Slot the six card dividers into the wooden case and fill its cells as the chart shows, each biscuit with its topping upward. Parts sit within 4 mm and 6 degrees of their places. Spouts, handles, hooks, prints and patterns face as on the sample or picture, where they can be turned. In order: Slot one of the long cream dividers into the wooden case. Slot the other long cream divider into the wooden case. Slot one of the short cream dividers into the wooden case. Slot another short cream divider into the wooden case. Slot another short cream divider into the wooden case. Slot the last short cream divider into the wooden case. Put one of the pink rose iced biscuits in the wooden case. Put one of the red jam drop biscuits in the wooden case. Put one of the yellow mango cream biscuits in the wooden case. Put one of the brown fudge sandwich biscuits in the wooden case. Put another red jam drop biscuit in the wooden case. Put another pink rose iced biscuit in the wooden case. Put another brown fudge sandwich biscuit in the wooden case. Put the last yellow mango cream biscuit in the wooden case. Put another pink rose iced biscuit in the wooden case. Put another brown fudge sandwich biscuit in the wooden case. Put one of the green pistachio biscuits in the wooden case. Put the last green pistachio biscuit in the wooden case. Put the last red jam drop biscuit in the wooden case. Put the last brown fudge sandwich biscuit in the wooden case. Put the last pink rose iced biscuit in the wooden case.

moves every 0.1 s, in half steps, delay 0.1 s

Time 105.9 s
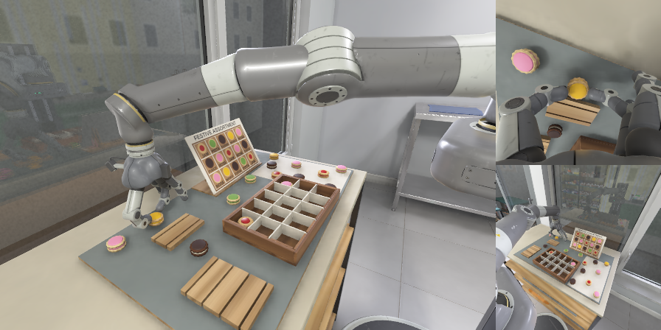C524 R437589381500600500525500597032t500470658i530602672m500526660r470605671e531499355

R540426494500492500500i500507496r500505497e516416438
R556442491501490499500i500506497r500505497
R569466489501490499500i500505497
R578482492501490499500t500501499i500503498r500503498
R591492499500488497500r500503498
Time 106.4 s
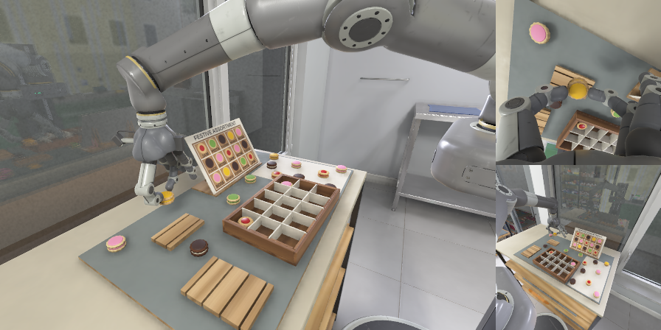C524 R451575379499600500517500599032t500470658i530611667m500526660r470611668e538475337

R601498509500486497500i500502499
R602500521500486497500
R599500533501488499500r500501499e534444485
R595500545501488499500e528452497
R593500551500488497500
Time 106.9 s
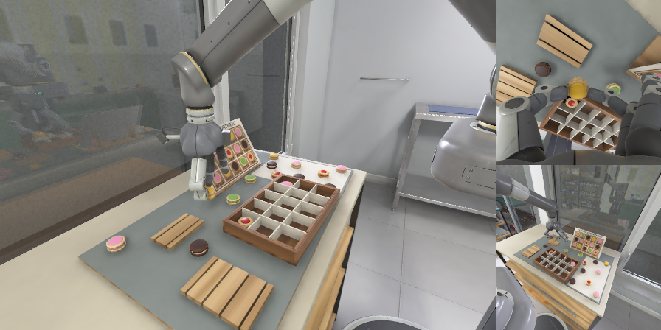C524 R478574384499600500505500600032t500470658i530614666m500526660r470613666e549457331

R588500558500486497500
R587500560501486499500
R587500560501488499500
R587502557500488497500e516468532
R586508558500488497500e512474534
